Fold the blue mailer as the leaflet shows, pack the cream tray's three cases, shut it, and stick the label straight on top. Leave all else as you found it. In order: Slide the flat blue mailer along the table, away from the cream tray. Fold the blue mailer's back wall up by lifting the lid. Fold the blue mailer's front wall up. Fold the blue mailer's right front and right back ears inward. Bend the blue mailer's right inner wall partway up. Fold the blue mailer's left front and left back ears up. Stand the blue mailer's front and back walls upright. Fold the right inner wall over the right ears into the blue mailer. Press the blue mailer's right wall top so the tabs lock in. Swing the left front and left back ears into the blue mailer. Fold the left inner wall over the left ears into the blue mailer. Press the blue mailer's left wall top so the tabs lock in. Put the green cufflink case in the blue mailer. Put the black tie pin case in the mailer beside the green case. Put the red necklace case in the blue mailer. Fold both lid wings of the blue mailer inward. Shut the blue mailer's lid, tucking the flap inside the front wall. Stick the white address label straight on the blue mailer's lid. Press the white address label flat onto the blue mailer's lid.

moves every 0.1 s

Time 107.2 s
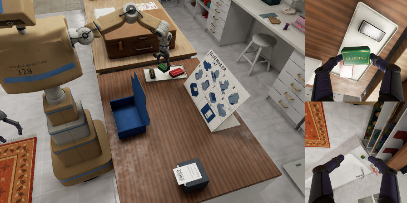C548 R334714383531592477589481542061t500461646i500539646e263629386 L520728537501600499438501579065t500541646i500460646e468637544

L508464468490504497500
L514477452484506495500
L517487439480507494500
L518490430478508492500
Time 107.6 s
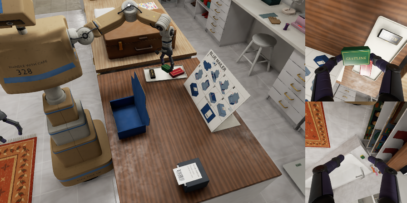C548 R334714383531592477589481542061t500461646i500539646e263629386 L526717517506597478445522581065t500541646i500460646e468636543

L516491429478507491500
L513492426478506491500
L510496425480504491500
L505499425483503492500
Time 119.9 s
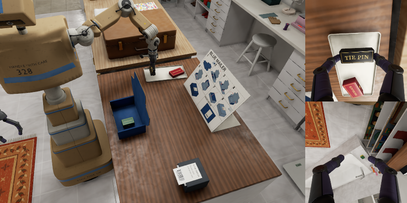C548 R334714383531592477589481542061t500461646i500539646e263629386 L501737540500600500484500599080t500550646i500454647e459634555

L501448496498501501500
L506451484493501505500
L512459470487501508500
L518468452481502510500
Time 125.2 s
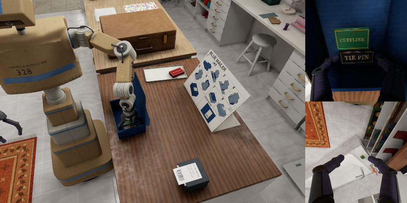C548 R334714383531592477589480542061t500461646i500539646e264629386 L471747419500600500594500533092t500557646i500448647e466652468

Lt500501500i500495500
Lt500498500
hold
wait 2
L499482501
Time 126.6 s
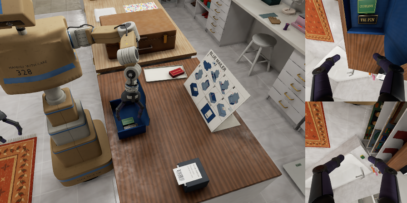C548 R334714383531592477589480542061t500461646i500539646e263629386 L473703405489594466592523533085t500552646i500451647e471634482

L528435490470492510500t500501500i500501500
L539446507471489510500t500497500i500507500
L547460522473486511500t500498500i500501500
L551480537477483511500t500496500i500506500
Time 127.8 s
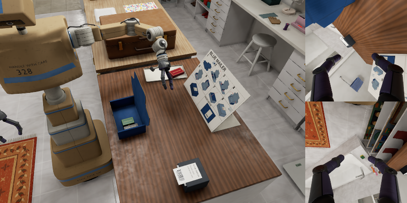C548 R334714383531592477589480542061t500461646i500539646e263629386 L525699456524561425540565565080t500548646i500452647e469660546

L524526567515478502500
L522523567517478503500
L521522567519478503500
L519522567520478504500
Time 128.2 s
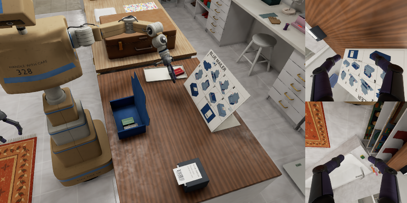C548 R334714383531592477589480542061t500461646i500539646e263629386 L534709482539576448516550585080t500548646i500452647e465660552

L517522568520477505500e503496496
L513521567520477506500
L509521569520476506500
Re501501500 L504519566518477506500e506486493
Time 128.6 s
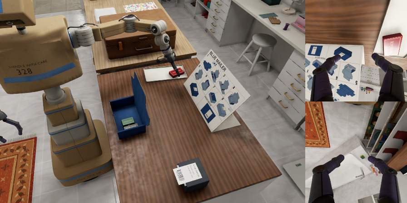C548 R334714383531592477589481542061t500461646i500539646e263629386 L540720516543590490478521595080t500548646i500452647e465658551

L501515562516478505500e507485491
L499511552514481504500
L497508544511484503500
L497504531508489503500
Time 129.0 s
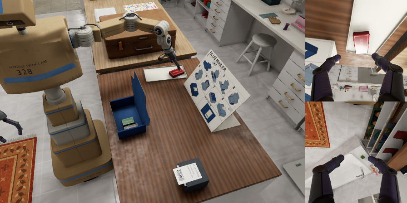C548 R334714383531592477589481542061t500461646i500539646e263630386 L540725536538592514456505589080t500548646i500452647e467654549

L497501517505494502500
L498499506
L498499502
hold
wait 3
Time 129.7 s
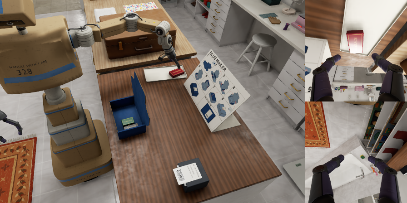C548 R334714383531592477589481542061t500461646i500539646e263630386 L540726540535591520451500587080t500548646i500452647e468654548

hold
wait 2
L502513502
L506527504
L507531505
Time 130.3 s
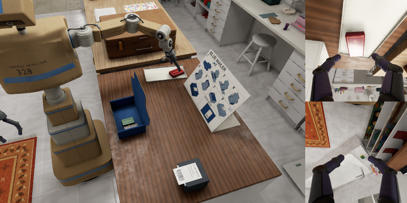C548 R334714383531592477589480542061t500461646i500539646e263630386 L541732541535592520451500587080t500548646i500452647e469655546

L506527505500501499500t500495500i500505500
L504520504t500497500
L503515503t500496500i500504500
L503513503t500497500i500505500
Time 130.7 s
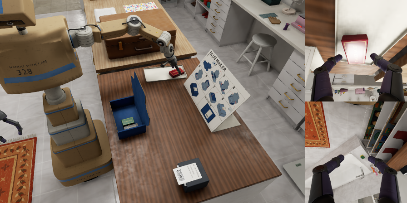C548 R334714383531592477589480542061t500461646i500539646e263630386 L544743543536591520452500587072t500544646i500456647e471656543

L502512503t500499500i500501500
L501506502
hold
L498498500
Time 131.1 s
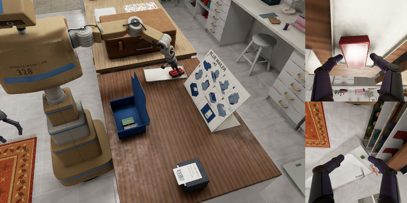C548 R334714383531592477589481542061t500461646i500539646e263630386 L545746543536591520452500587070t500544646i500458647e472657540

L498498500t500494500i500506500
Lt500488500i500511500
Lt500498500i500503500
Lt500495500i500509499
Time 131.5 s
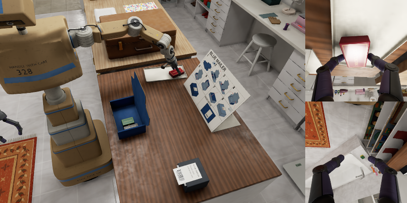C548 R334714383531592477589481542061t500461646i500539646e263630386 L545746543536591520452500587058t500537646i500463647e472657540

Lt500492498i500514497
Lt500487498i500518496
Li500516497
Lt500488498i500517497
Lt500488498
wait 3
L498482501
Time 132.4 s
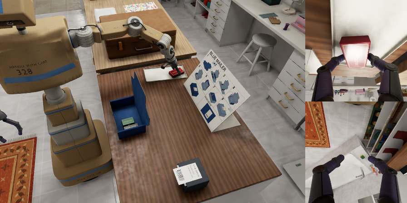C548 R334714383531592477589481542061t500461646i500539646e263630386 L545746543536591520452500587053t500535646i500466646e472657540

L498465500
L498452500499501500500
L498447496499503500500
L498449486496509498500
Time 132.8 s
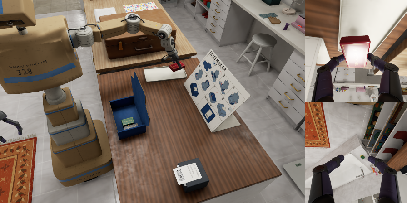C548 R334714383531592477589481542061t500461646i500539646e263630386 L545729542536591518453501588053t500535646i500466646e469654545

L497452474492516496500
L492458459489525494500e486492521
L486463447486531493500e484493522
L479465441486534493500e483492520
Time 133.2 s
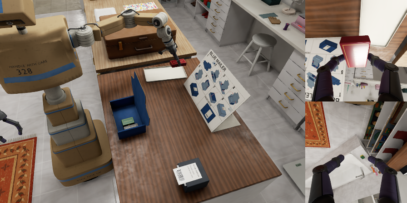C548 R334713383531592477589481542061t500461646i500539646e263629386 L543713529544590496479514597053t500535646i500466646e463651554

L474464439487534493500e486491515
L470463440489532493500e490492510
L468461439489531493500e495496505
L466461440490530493500e500503501
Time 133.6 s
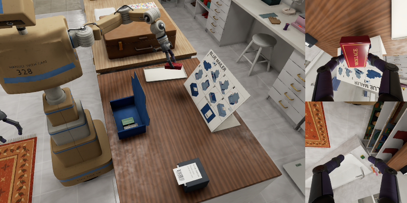C548 R334713383531592477589481542061t500461646i500539646e263630386 L531696499542580457532531590053t500535646i500466646e458648559

L465459442490529492500e503505498
L463457444489529490500e503502496
L462457446489528489500e505504495
L460457448489528488500
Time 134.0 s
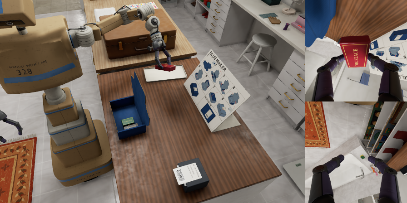C548 R334714383531592477589481542061t500461646i500539646e263630386 L517679475530568433568534565053t500535646i500466646e460649558

L457458449488529487500
L453462450488530486500
L449467452488530486500
L445475453489532486500
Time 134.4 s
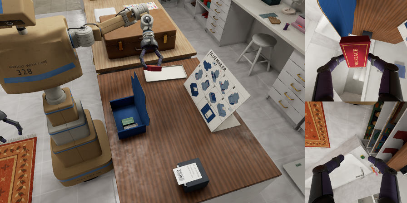C548 R334714383531592477589481542061t500461646i500539646e263630386 L500665456513553416591527531053t500535646i500466646e463651555

L441485454491533487500
L438496455494533487500
L437506458497533488500
L435515460502534489500
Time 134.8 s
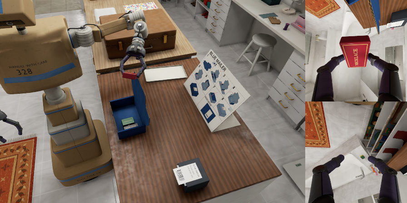C548 R334714383531592477589481542061t500461646i500539646e263630386 L476661437482545413598509484053t500535646i500466646e470651544

L437522462506532489500
L438530463510532487500e523501423
L440535465513532485500e515494413
L444539469517531482500e502484405
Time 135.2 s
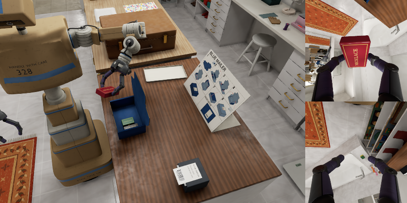C548 R334714383531592477589481542061t500461646i500539646e264629386 L447674420452562438577497436053t500535646i500466646e479650514

L448541473518529480500e488473407
L455539477518526479500e476465415
L465533481515521480500e467464428
L476523488510514485500e471474450
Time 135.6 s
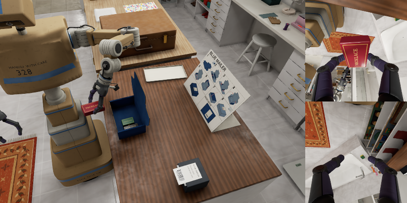C548 R334714382531592477589481542061t500461646i500539646e264629386 L430690411455585473549498413053t500535646i500466646e471638479

L486513494506508491500e479484470
L494505499
L498501501500501499500
hold
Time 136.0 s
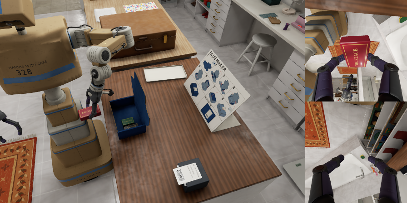C548 R333714383531592477589480542061t500461646i500539646e264629386 L425696408462591484540500408053t500535646i500466646e466634472

L500498501
hold
B501499503
B502496510
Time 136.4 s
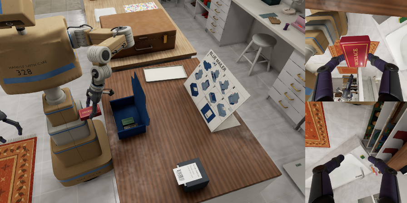C548 R334714382531592477588480543061t500461646i500539646e264629386 L425696408463591484540500408053t500535646i500466646e466634472

B504493517
B506490524
B508488531
B510486538
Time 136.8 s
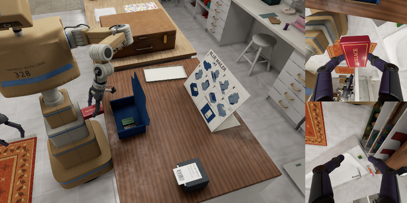C548 R339714378533592480585480549061t500461646i500539646e268629377 L428696411464591481547500412053t500535646i500466646e464634477

B512483545
B513480551
B515478557
B517477562
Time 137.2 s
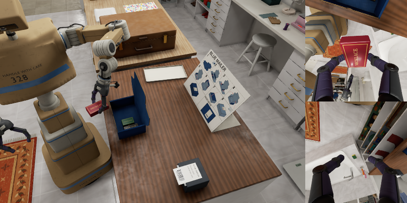C548 R351713370536592485576480562061t500461646i500539646e280629360 L434696417467591475560500420053t500535646i500466646e459634487

B518475568
B519474571
B520472575
B522470580
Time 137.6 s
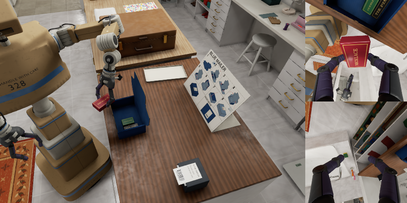C548 R369714363538592493561481577061t500461646i500539646e301629338 L440696426473591469576500435053t500535646i500466646e450634500

B522469581
B523469583
B523469584
B524468588
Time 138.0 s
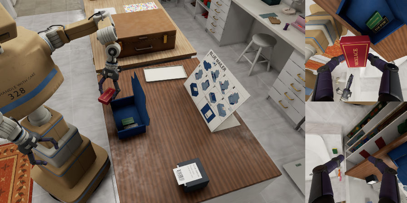C548 R387714359539592501543480588061t500461646i500539646e330629319 L443696436481591464588500453053t500535646i500466646e436634512

B524467588
B523468585
B523468585
B522470582
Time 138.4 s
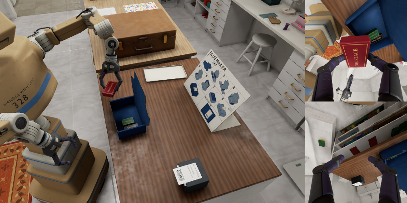C548 R413714361537592512516480597061t500461646i500539646e365629307 L445696451492591460598500480053t500535646i500466646e418634520

B522470581
B521471578
B521471576
B520473572
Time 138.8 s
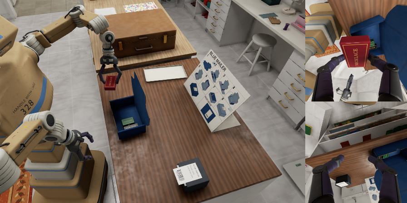C548 R433714368533592520494480598061t500461646i500539646e399629304 L443696463501591459600500503053t500535646i500466646e401634524

B518475566
B516477562
B515478557
B514480552
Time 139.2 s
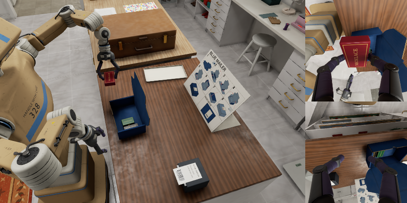C548 R445714375529592525478480596061t500461646i500539646e426629308 L440696470508591460598500518053t500535646i500466646e386634524

B512483546
B510486539
B508488531
B506490525
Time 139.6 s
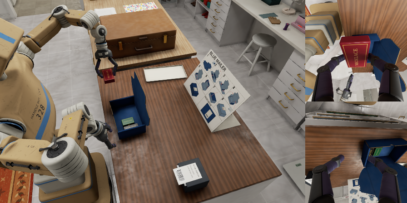C548 R454714382526592529466480592061t500461646i500539646e442629313 L437696476513591461595500531053t500535646i500466646e378634523

B504493518
B503496511
hold
hold
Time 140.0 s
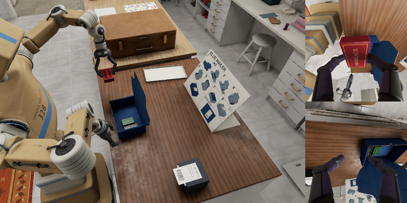C548 R456714384525592530464480591061t500461646i500539646e447629315 L436696477514591462594500533053t500535646i500466646e375634522

hold
hold
hold
L514515481e518500486
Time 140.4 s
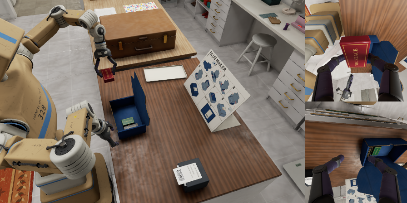C548 R456714384525592530464480591061t500461646i500539646e447629315 L437696477514591461594500534053t500535646i500466646e375634522

L529531464500501501500
L536539455
L535537455
L531536457
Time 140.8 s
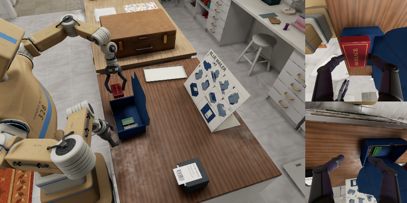C548 R456714384525592530464480591061t500461646i500539646e447629315 L452713459511592461595502532053t500535646i500466646e391639509

L525530464500499498500
L517521474
L509511485
L504504494
